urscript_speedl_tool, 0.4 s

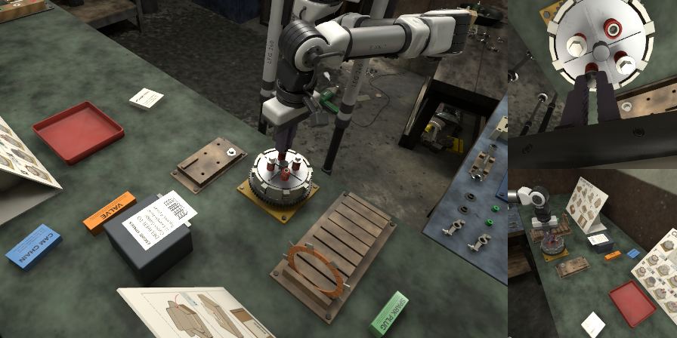R 99 490 517, 0 100 0, -77 0 -64, 11. Base. Camera 610, 5 74 67, 100 -7 0

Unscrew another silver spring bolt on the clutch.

speedl(in_tool([0.000, 0.000, -0.001, -0.01, 0.00, -2.09]), a=5)
rq_move(195)
set_base([0.000, 0.000, 0.000])
